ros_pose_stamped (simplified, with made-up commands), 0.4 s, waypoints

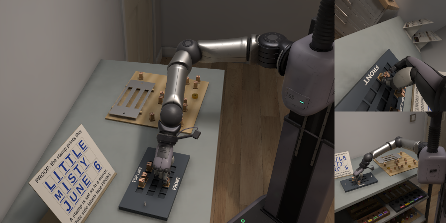R 567 -126 40, 1 1 -100, 84 54 1, 3, tips 13 28 104, 13 50 105, 6 38 52, -8 37 47. Base. Camera 1098 513 935, -51 -61 -61, -77 64 0
pose: {position: {x: 0.5667, y: -0.1260, z: 0.0397}, orientation: {x: 0.479, y: 0.878, z: 0.007, w: 0.001}}
gripper: {position: 0.0035}
thumb: {thumb_x: 0.0134, thumb_y: 0.0276, thumb_z: 0.1043}
index: {index_x: 0.0132, index_y: 0.0498, index_z: 0.1050}
middle: {middle_x: 0.0058, middle_y: 0.0375, middle_z: 0.0524}
ring: {ring_x: -0.0084, ring_y: 0.0366, ring_z: 0.0468}
base: {forward: 0.0000, left: 0.0000, turn_left: 0.000}

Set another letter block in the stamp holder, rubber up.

pose: {position: {x: 0.5671, y: -0.1256, z: 0.0390}, orientation: {x: 0.479, y: 0.878, z: 0.007, w: 0.001}}
gripper: {position: 0.0101}
thumb: {thumb_x: 0.0132, thumb_y: 0.0228, thumb_z: 0.1045}
index: {index_x: 0.0130, index_y: 0.0550, index_z: 0.1054}
middle: {middle_x: 0.0057, middle_y: 0.0375, middle_z: 0.0523}
